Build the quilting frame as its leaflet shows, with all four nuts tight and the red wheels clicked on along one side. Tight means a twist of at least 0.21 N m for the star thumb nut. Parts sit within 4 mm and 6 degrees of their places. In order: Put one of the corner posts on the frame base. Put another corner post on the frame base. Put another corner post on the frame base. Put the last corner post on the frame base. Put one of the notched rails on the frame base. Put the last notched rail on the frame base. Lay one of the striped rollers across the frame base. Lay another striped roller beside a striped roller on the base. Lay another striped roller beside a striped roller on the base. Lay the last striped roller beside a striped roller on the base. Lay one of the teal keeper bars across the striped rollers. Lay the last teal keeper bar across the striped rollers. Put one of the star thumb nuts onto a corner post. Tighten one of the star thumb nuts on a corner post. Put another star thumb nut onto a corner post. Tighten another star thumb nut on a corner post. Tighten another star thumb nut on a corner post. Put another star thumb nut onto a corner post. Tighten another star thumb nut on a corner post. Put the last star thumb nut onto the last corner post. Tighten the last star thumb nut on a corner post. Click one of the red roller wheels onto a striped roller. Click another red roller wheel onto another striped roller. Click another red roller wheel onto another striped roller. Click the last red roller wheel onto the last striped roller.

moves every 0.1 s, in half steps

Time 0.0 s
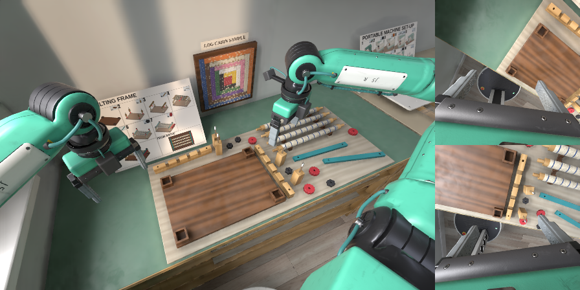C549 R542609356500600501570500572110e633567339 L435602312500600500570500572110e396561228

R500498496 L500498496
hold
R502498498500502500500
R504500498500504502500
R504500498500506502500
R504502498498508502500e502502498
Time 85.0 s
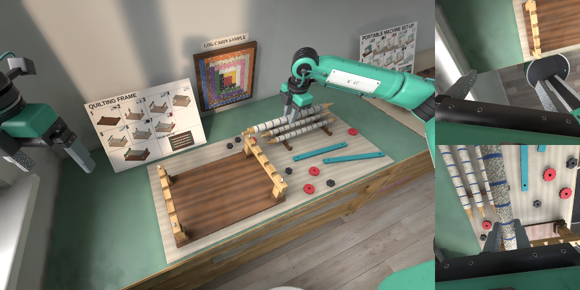C549 R556627391500600501537501407024e641588358 L420574303499600500600501495110e425547214

R380496446
R380496446e398490529
R378496446
R378498446
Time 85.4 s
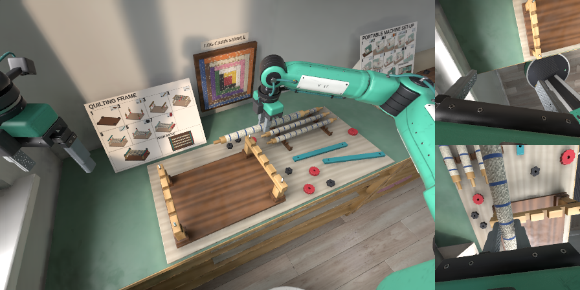C549 R530627380500600501537501407024e620587365 L419574303499600500600501495110e425547214

R380502446
R382504446
R382510446
R384516448
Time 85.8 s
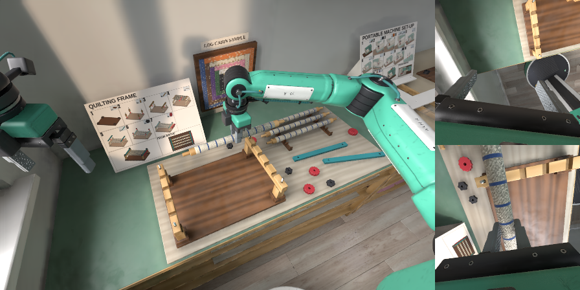C549 R505629370500600501537501407024e596587366 L419574303500600500600500495110e425547214

R396528455
R416540462
R445550473
R471552487e466520492
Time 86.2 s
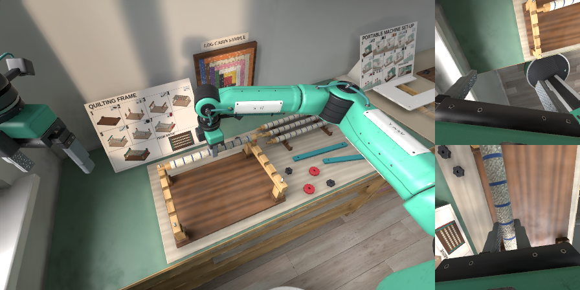C549 R486637362500600501537501407024e579590364 L419574302500600500600500495110e425547214

R490538496
R500522498
R502510498
hold
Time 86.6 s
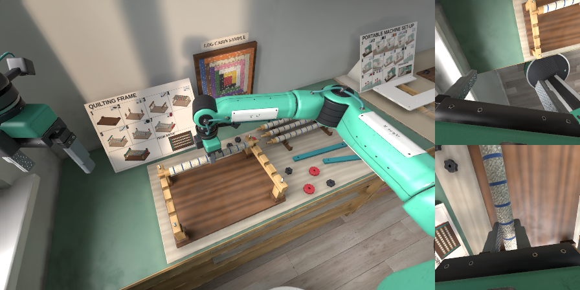C549 R485643362500600501537501407024e577593363 L419574302500600500600500495110e425547213

hold
hold
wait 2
R504496500
hold
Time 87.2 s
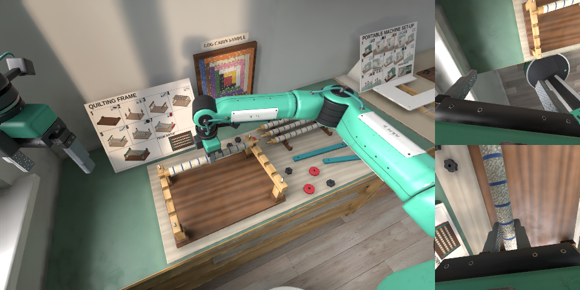C549 R485643362500600501537501407024e577592363 L419574302500600500600500495110e425547213

hold
R502498498
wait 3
R502498498
R502500500
R502502500
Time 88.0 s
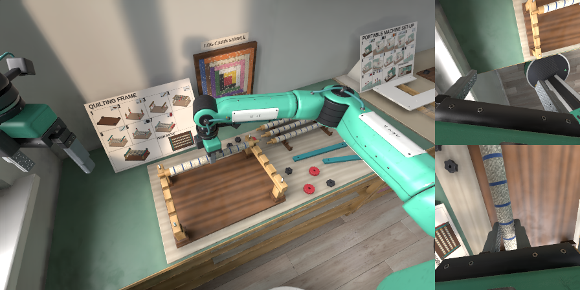C549 R485643362500600501537501407024e578593363 L419574302500600500600500495110e425547214

R502506500
R502508498
R500508498
R500508498
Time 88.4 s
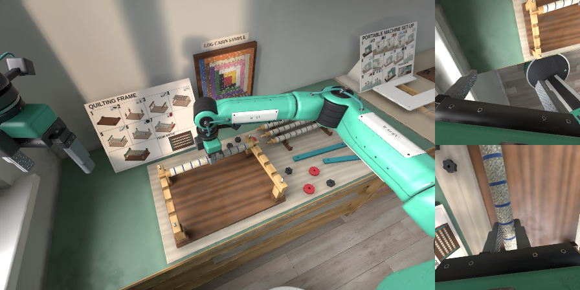C549 R485645362500600501537501407024e578594363 L419574302500600500600500495110e425547214

R502508498
R502508498
R502508498
R502508498
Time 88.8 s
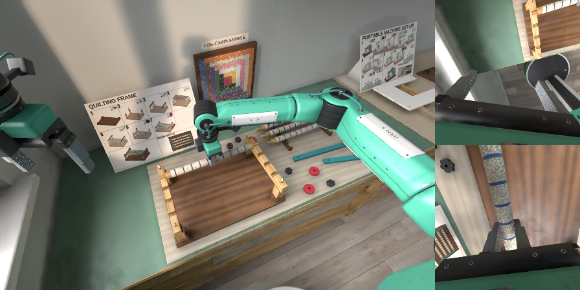C549 R485648362500600501537501407024e578595363 L419574302500600500600500495110e425547214

R502508498
R500508498
R500506498
hold
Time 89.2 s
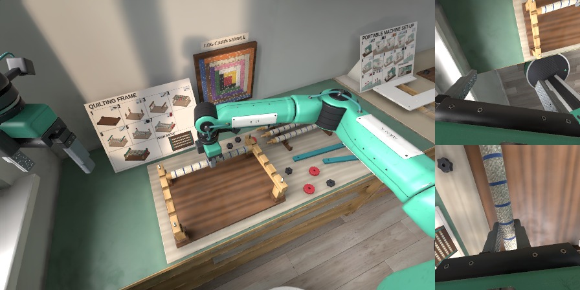C549 R485649362500600501537501407024e578596363 L419574302500600500600500495110e425547214

R502498498
hold
hold
hold
hold
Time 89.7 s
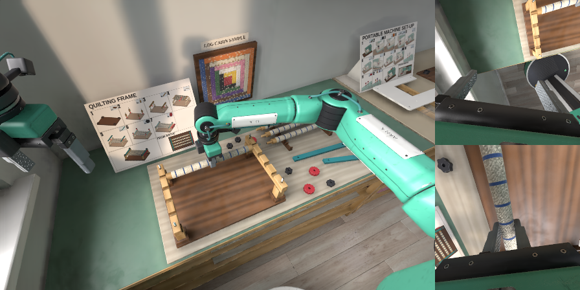C549 R485649362500600501537501407024e578596363 L419574302500600500600500495110e425547214

R502498498500500500511
hold
hold
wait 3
R500490498
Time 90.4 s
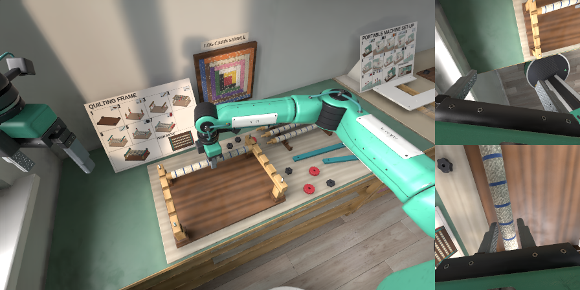C549 R485649362500600501537501407035e578596363 L419574302500600500600500495110e425547214

R502480500
R504460500
R510444502
R527436511
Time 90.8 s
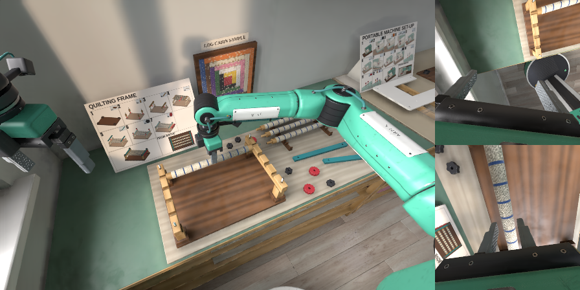C549 R486640362500600501537501407035e579592364 L419574302500600500600500495110e425547214

R551436524500500500496
R576448540
R596464551
R607478557
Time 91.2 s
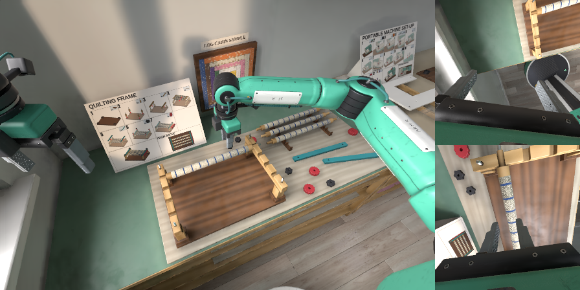C549 R503631371499600501537501407031e593588366 L419574302500600500600500495110e425547214

R611484557
R611490557
R611494557
R611496559e591496488
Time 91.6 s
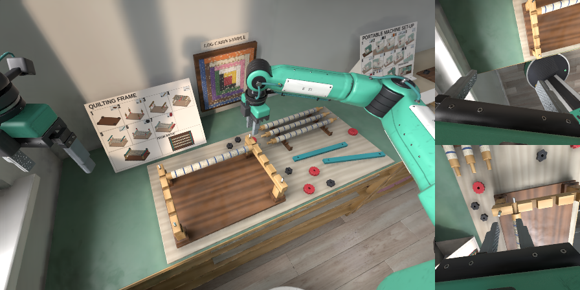C549 R527630384499600501537501407031e614589366 L419574302500600500600500495110e425547214

R611498559
R611496557
R611498557
R609502557
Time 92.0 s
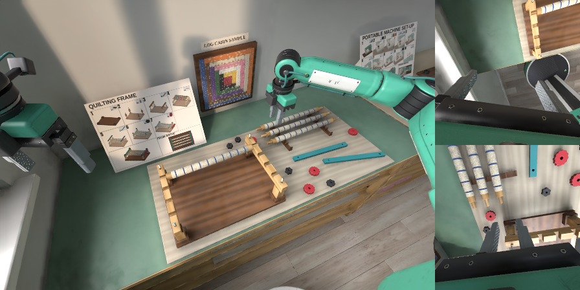C549 R550630396499600501537501407031e633589362 L420574303500600500600500495110e425547214

R607508557
R605518555
R602530553
R600544553
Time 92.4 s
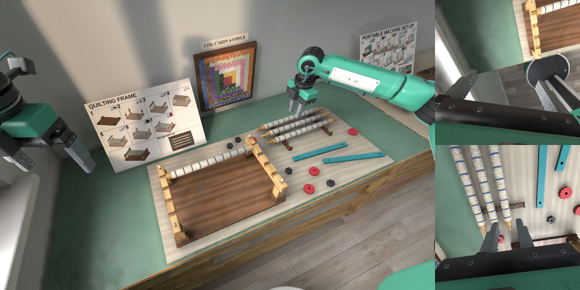C549 R572635409499600500537501407031e647591356 L420574303500600500600500495110e425547214

R596554549
R582564542502498500500
R566568533
R543566522e510506494
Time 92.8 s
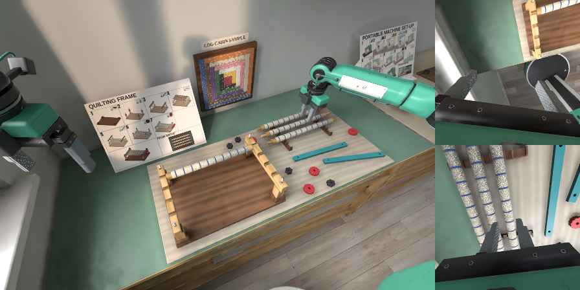C549 R588649417499600501538501407031e655594352 L420574303499600500600501495110e425547214

R521558511
R508538502
R502522498
R500508496
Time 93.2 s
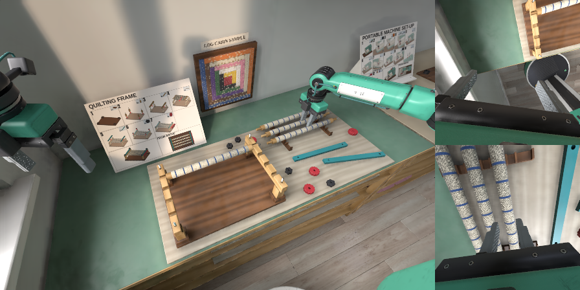C549 R590657419499600501538501407031e655595351 L419574303500600500600500495110e425547214

hold
hold
R500496498
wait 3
R498496496
hold
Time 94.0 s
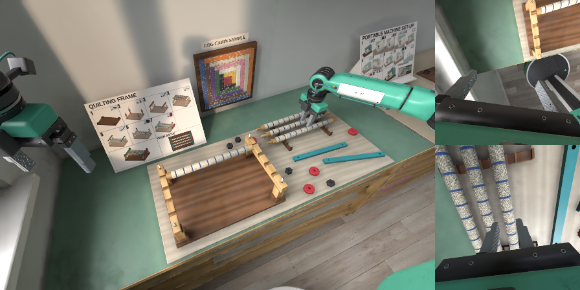C549 R590657418499600501538501407031e655595351 L420574303500600500600500495110e425547214

hold
hold
R498506498
R500518496
R500534496498500498500
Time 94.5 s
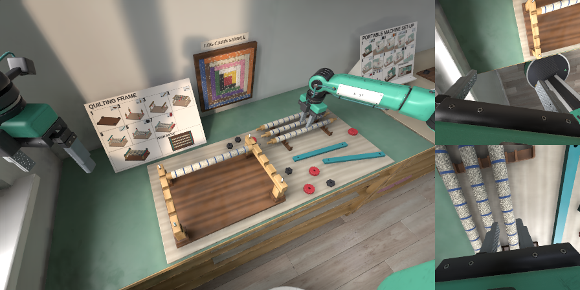C549 R590659418499600501538501407031e655595351 L419574303500600500600500495110e425547214

R500546496
R500546496
R500540496
R500524498
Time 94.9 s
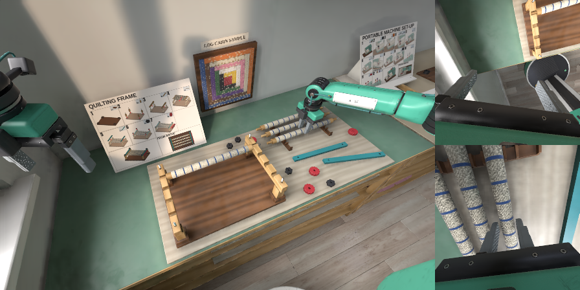C549 R590669418500600500538500407031e654597352 L420574303500600500600500495110e425547214

R500512498
hold
hold
R500496496500502500469
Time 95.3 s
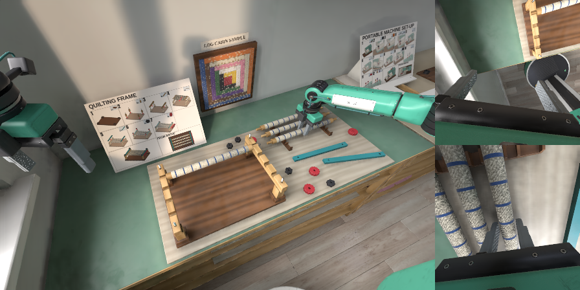C549 R590671418500600500538500407031e653598352 L420574303500600500600500495110e425547214

hold
hold
hold
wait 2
R498488498
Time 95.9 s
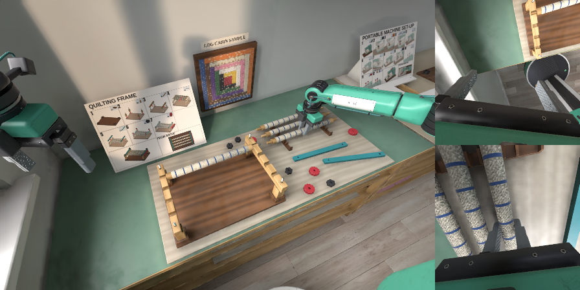C549 R590671418500600500537500407024e653598352 L420574303500600500600500495110e425547214

R498478498
R496454496
R492430492
R479408481
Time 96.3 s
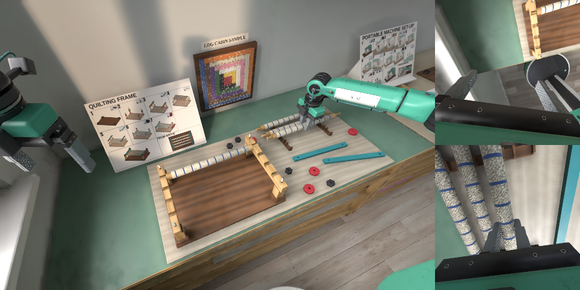C549 R589660417500600500537500407024e654596352 L420574303499600500600500495110e425547214

R461400472
R442400459
R426404448e473478519
R419408444e463476518
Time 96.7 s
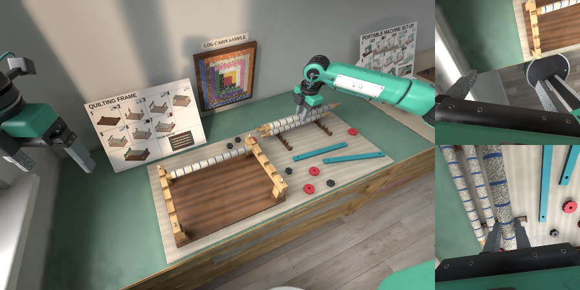C549 R576640408500600500537500407024e652592353 L419574303500600500600500495110e425547214

R417414442
R411434438
R405452433
R399472429
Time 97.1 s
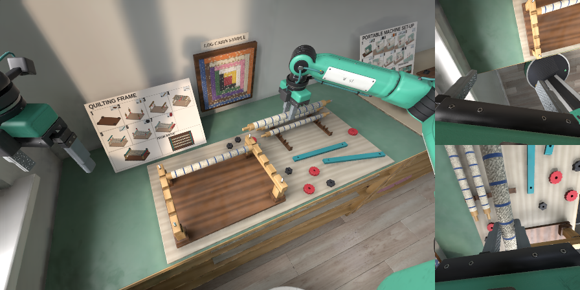C549 R557628396500600500537500407024e642589358 L420574303500600500600500495110e425547214

R393486425e429492527
R390496423e421494526
R390498423e415494524
R390498423e405494521
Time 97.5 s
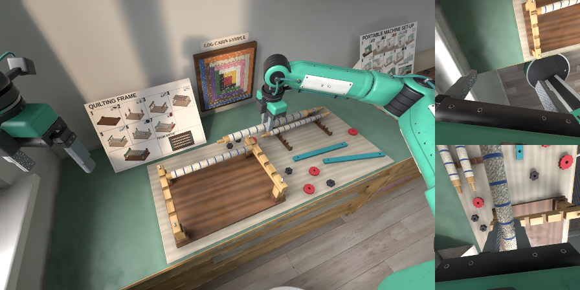C549 R534627380500600500537500407024e626587364 L419574303499600500600501495110e425547214

R392498423
R392500423
R392504423
R391510425
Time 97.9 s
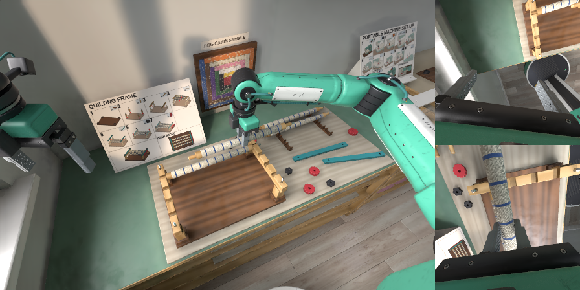C549 R510628365501600500537500407024e604587366 L419574303500600500600500495110e425547214

R393516425
R405528433
R423538444e416510488
R450550464
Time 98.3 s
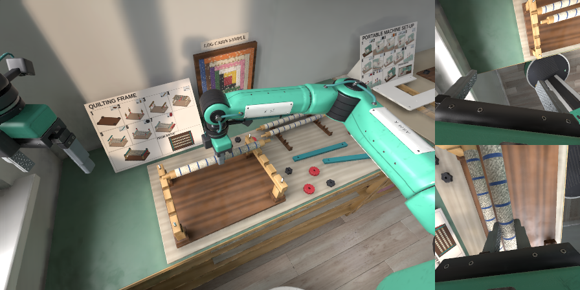C549 R491635352501600500537500407024e584589365 L419574302500600500600500495110e425547214

R473552479
R490540492
R498524496
R502510498
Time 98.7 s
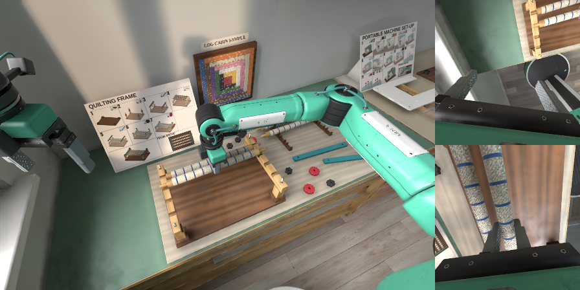C549 R489643350500600500537500407024e580592364 L419574302500600500600500495110e425547214

hold
R502496500
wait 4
R504498498
hold
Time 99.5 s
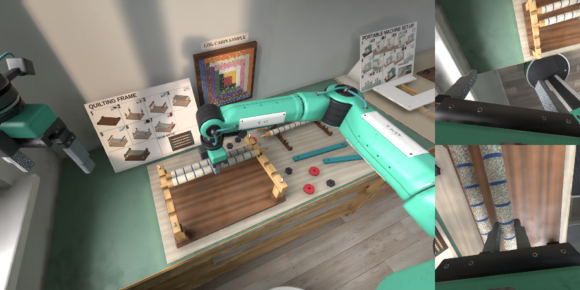C549 R489643351500600500537500407024e580593364 L419574302500600500600500495110e425547214

hold
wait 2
R502500498
hold
R502502500
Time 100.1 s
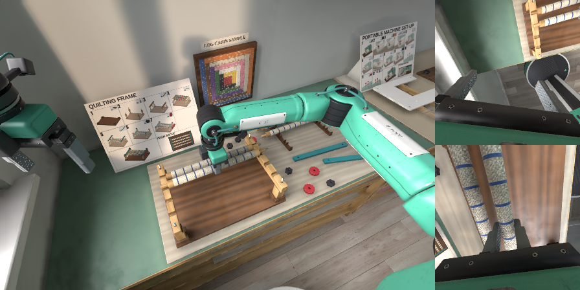C549 R489644351500600500537500407024e581593364 L419574302500600500600500495110e425547214

R502504500
R502506498
R500508498
R500508498
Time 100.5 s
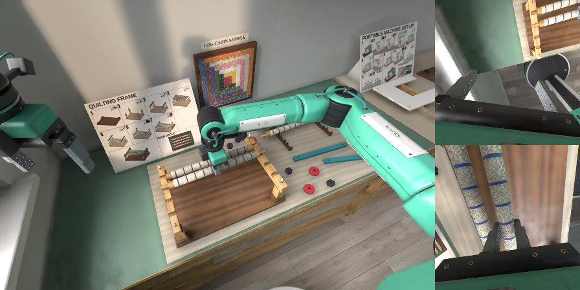C549 R489646351500600500537500407024e581594364 L419574302500600500600500495110e425547214

R502508498
R502508498
R502508498
R502508498
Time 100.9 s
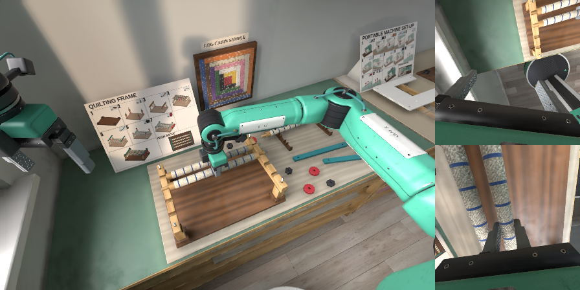C549 R489648351500600500537500407024e581595364 L419574302500600500600500495110e425547214

R502508498
R502508498
R502504498
hold
R502498498
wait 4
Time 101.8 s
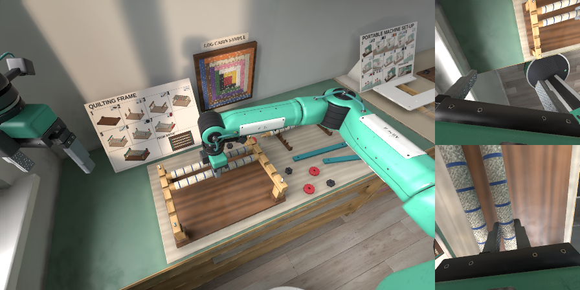C549 R489649351500600500537500407024e581596364 L419574302500600500600500495110e425547214

R500498498500500500511
hold
hold
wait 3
R502490498
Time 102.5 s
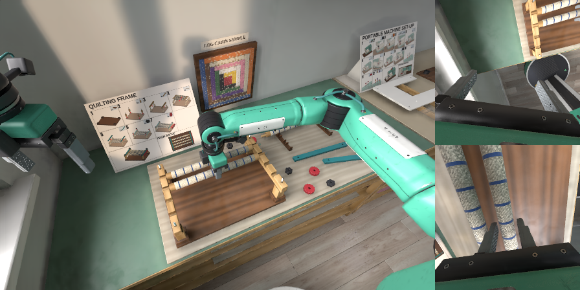C549 R489649351500600500537500407035e581596364 L419574302500600500600500495110e425547214

R502478498
R502452500
R502426500
R506404502
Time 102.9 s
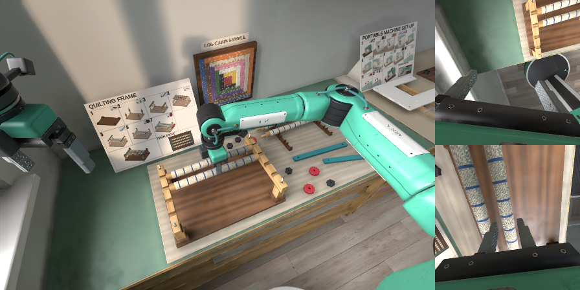C549 R489640351500600500537500407035e581592364 L419574302500600500600500495110e425547214

R514400507
R533420524
R554452543500500500496
R577490562
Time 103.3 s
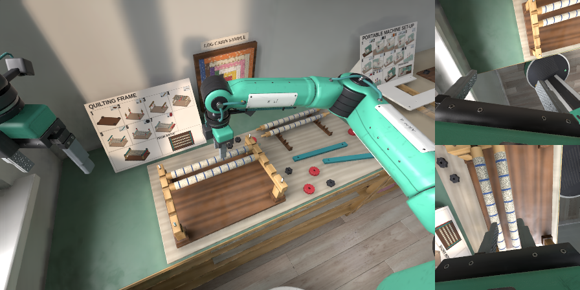C549 R496624355500600500537500407031e587585365 L419574302500600500600500495110e425547214

R595516575
R602530581
R602532583e594516500
R602532581e594510494
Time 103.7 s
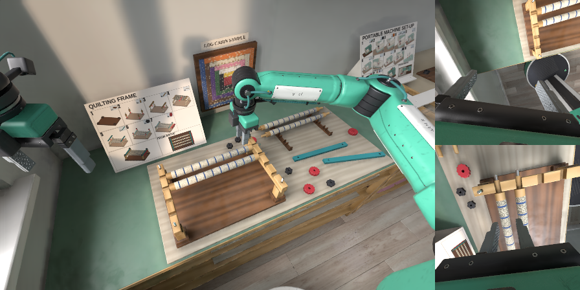C549 R516630372500600500537500407031e608588366 L419574303500600500600500495110e425547214

R600530581
R600530581502500500500
R600530581
R602530579
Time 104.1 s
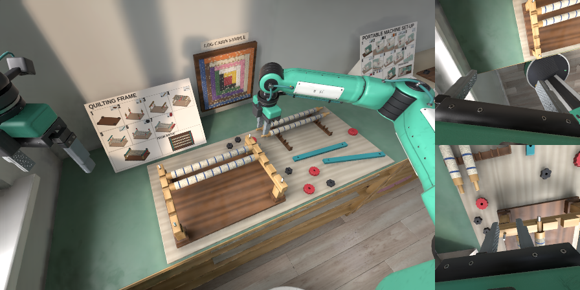C549 R537636390499600500537501407031e626591364 L419573302500600500600500495110e425547214

R600530581
R600530581
R600530581e545504484
R600530579e537500486
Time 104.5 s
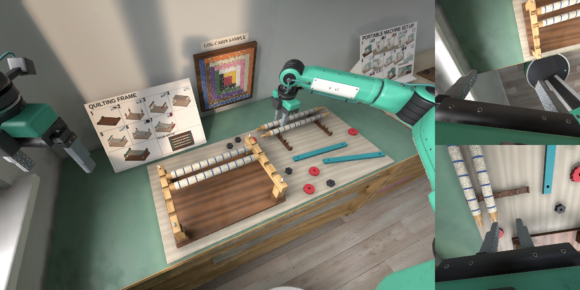C549 R559643407499600500537500407031e639593360 L420574303500600500600500495110e425547214

R600530579
R596532577
R589532572
R571534555
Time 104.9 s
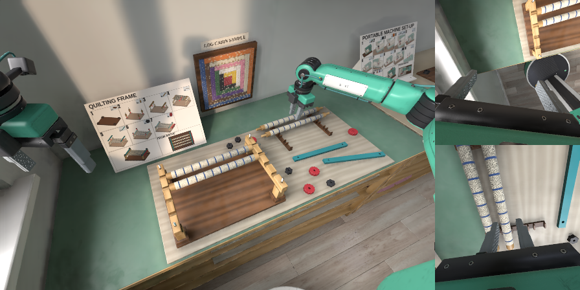C549 R579651424499600500537500407031e644595357 L420574303499600500600501495110e425547214

R550532538502500500500
R525526519
R508518504
R500508498
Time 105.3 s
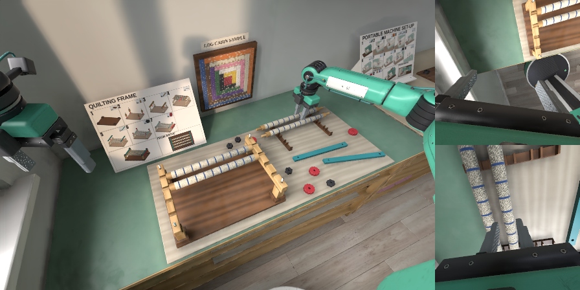C549 R586657430499600501537501407031e645596357 L420574303499600500600501495110e425547214

hold
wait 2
R500496498
R500498498
R498506496
